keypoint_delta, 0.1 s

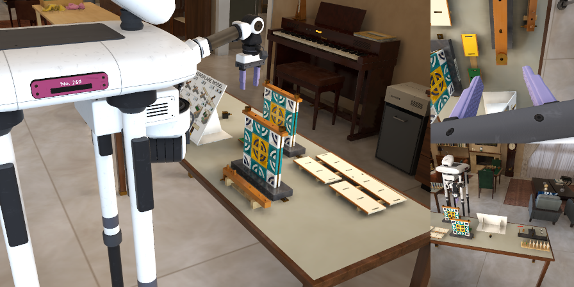R 138 518 1631, 0 100 0, -76 0 -65, 59. Base. Camera 883, 1 43 90, 100 -2 0

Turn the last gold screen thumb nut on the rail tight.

done
